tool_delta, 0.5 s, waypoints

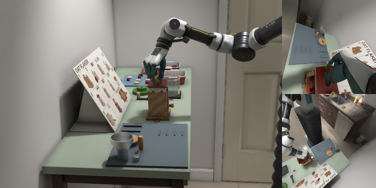R 53 438 1470, 1 100 1, -68 1 -73, 9, tips 14 30 124, 15 64 125, 6 44 71, -10 40 63, -21 39 57. Base. Camera 609, -1 32 95, 100 4 0

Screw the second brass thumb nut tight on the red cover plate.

R501500500500501611491t503515495i503483494m500500495r500500495l500501496 B500499500
